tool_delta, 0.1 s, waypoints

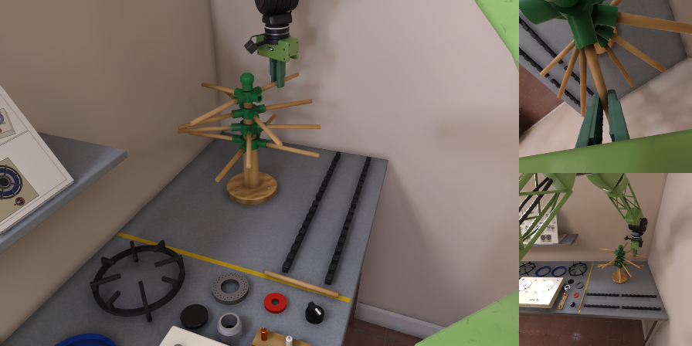R 41 401 1057, 2 100 1, -70 0 71, 10. Base. Camera 688, -1 54 84, 100 3 0

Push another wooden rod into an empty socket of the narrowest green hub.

R507501502500501499490 B500500500
